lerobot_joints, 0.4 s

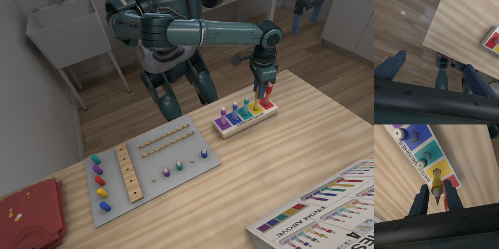R joints 103 7 -111 76 -72 75 6, 499 4 125, 0 0 -100, -85 53 0, 30. L joints 103 55 -87 98 -81 102 -135, 463 278 244, 0 0 -100, 0 -100 0, 110. Torso joints 364. Base. Camera 829 -492 640, -57 32 -75, 62 77 -14
{"right_j1.pos": 103.3, "right_j2.pos": 7.3, "right_j3.pos": -110.9, "right_j4.pos": 75.9, "right_j5.pos": -71.9, "right_j6.pos": 75.2, "right_j7.pos": 5.6, "right_grip.pos": 27, "left_j1.pos": 102.9, "left_j2.pos": 54.5, "left_j3.pos": -86.8, "left_j4.pos": 98.0, "left_j5.pos": -80.5, "left_j6.pos": 102.4, "left_j7.pos": -135.3, "left_grip.pos": 100, "t1.pos": 364.0, "forward.pos": 0.0, "left.pos": 0.0, "turn_left.pos": 0.0}

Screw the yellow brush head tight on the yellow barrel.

{"right_j1.pos": 100.5, "right_j2.pos": 8.2, "right_j3.pos": -106.6, "right_j4.pos": 75.8, "right_j5.pos": -76.0, "right_j6.pos": 78.4, "right_j7.pos": -49.8, "right_grip.pos": 27, "left_j1.pos": 102.9, "left_j2.pos": 54.5, "left_j3.pos": -86.8, "left_j4.pos": 97.9, "left_j5.pos": -80.5, "left_j6.pos": 102.5, "left_j7.pos": -135.3, "left_grip.pos": 100, "t1.pos": 363.8, "forward.pos": -0.2, "left.pos": 0.1, "turn_left.pos": 0.0}
